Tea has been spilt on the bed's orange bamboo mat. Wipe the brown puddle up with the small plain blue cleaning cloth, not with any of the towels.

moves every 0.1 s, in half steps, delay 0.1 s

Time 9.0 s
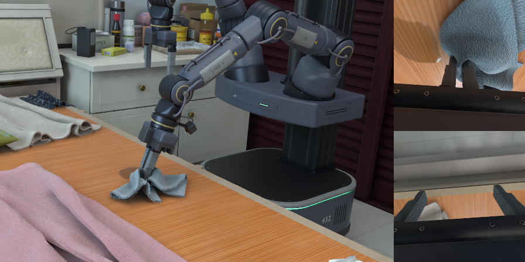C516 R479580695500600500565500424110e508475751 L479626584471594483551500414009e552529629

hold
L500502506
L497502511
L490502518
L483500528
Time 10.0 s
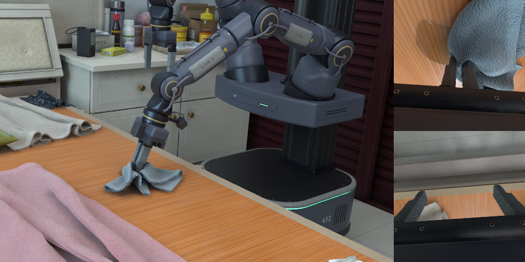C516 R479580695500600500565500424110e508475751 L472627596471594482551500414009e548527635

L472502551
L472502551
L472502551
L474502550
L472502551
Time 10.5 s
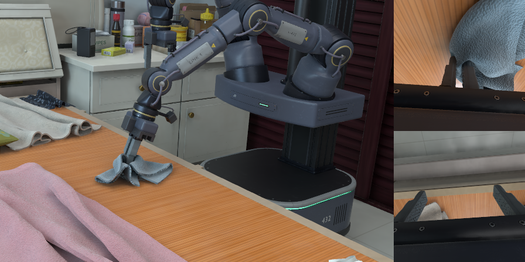C516 R479580695500600500565500424110e508475751 L465627609471594482551500414009e542527643

L472502551
L472502551
L478502551
L491502552
L510502547
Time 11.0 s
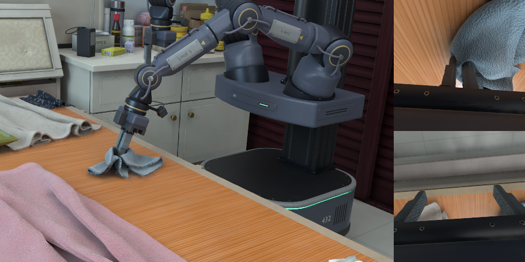C516 R479580695500600500565500424110e508475751 L458627622471594482551500414009e537527652

L531502531
L545502508
L547502481
L541502461
L534500454
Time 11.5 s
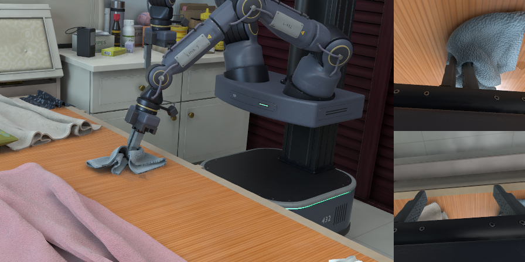C516 R479580695500600500565500424110e508475751 L466627624470594483551500414009e539520653

L532500453
L531500454
L529500453
L528500452
L529500453
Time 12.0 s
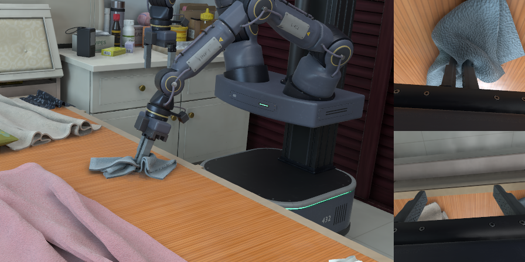C516 R479580695500600500565500424110e508475751 L474628611471594483551500414009e544519644

L529500453
L529502453
L529502453
L529500453
L529500453
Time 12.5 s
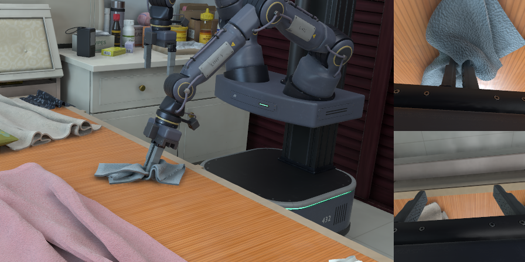C516 R479580695500600500565500424110e508475751 L482628598471594483551500414009e550520636

L528502455
L524502462
L520500472
L513500484
hold
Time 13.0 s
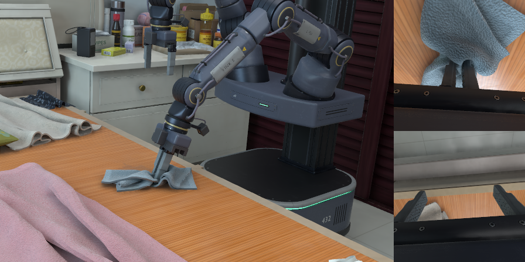C516 R479580695500600500565500424110e508475751 L488628588470594483551500414009e556522629

hold
L501482496500498500500
L504464490499494501500
L504442484497492503500
L505428477496490504500
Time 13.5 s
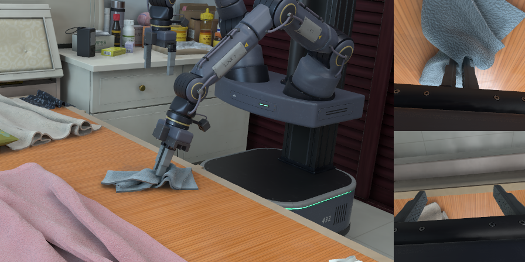C516 R479580695500600500565500424110e508475751 L488623586471594481553500415009e557520629

L508420463496488504500
L512422450496486504500
L518440433496486504500
L522458421496484504500
L525476412496484504500
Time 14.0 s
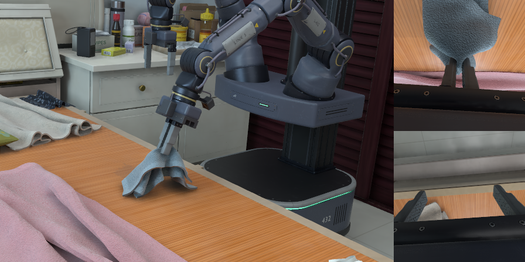C516 R479580695500600500565500424110e508475751 L491605573470592474563499422009e562511629

L526494411494486506500
L526512408494486506500
L523526414494484506500
L521548428494484506500
L519564440494484506500
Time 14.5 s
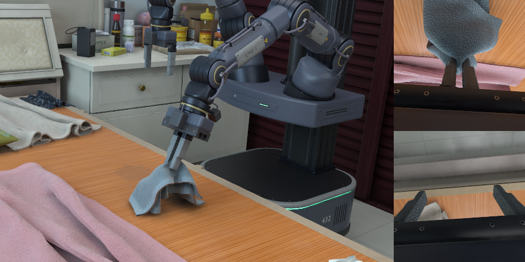C516 R479580695500600500565500424110e508475751 L497607549469589467573499431009e565522621

L514568457496486504500
L508564472496488504500
L506550483496492501500
L504536490496494501500
L503516494499496501500
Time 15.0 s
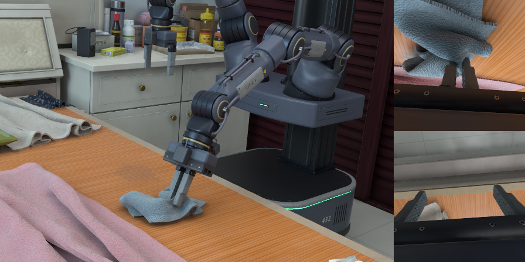C516 R479580695500600500565500424110e508475751 L500625539470587460579499439009e563541618

hold
hold
hold
L500500503500500500526
hold
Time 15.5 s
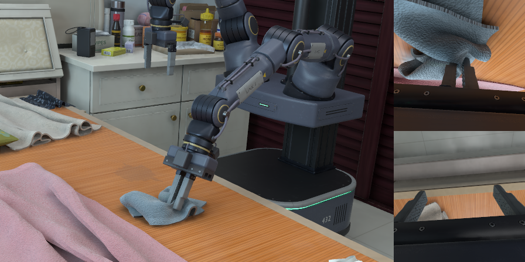C516 R479580695500600500565500424110e508475751 L500625539470587460580500440009e563542618

hold
L501498501500498500500
hold
hold
L501494501500500500540
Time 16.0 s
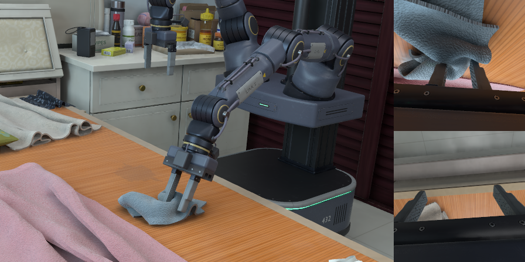C516 R479580695500600500565500424110e508475751 L500625539471587460580500440035e563542618

L503478503500500500540
L506458506500500500540
L509434508499500501540
L514422514500500500533
L526412525
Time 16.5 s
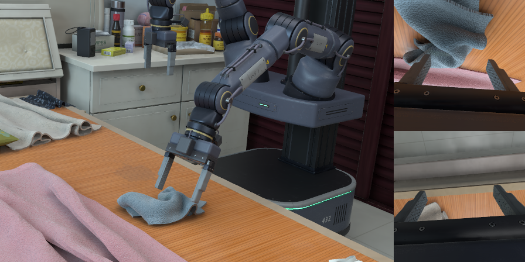C516 R479580695500600500565500424110e508475751 L501616540470587460580500440099e564534618

L540418539
L553432552
L563452562
L567468569500500500500
L570474572
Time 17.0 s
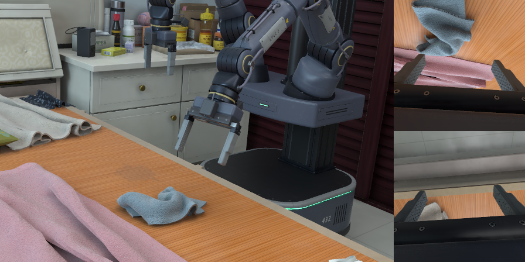C516 R479580695500600500565500424110e508475751 L515598553470587460580500440110e574506625

L570476572
L568478570
L563480565
L554484556
L543488542
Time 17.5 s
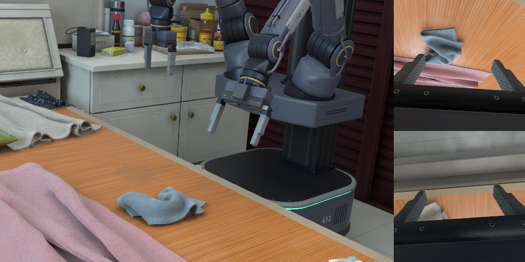C516 R479580695500600500565500424110e508475751 L533592571470587460580500440110e586487636

L529490528
L513494515
L504498507
hold
hold
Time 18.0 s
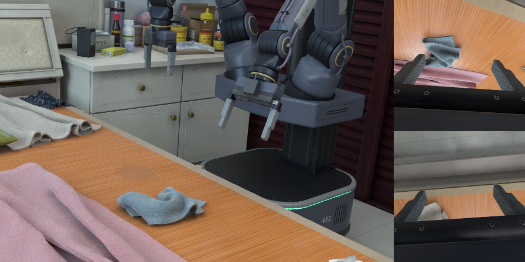C516 R479580695500600500565500424110e508475751 L538591576470587460580500440110e590482640

hold
L500498500
hold
hold
hold
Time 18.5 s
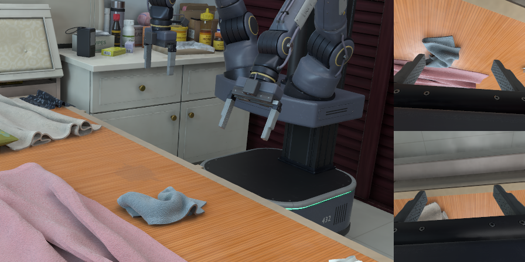C516 R479580695500600500565500424110e508475751 L538591576470587460580500440110e590482640

hold
hold
hold
hold
hold
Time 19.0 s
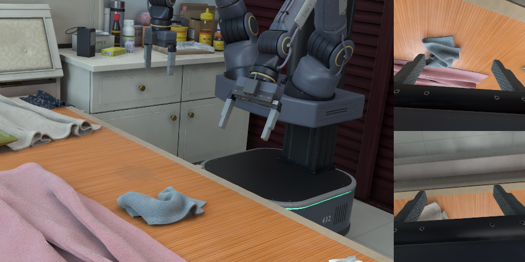C516 R479580695500600500565500424110e508475751 L538591576470587460580500440110e590482640

hold
hold
hold
hold
hold
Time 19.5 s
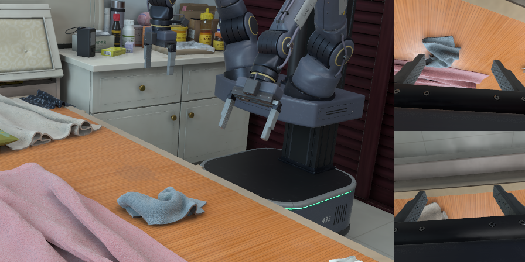C516 R479580695500600500565500424110e508475751 L538591576470587460580500440110e590482640

done
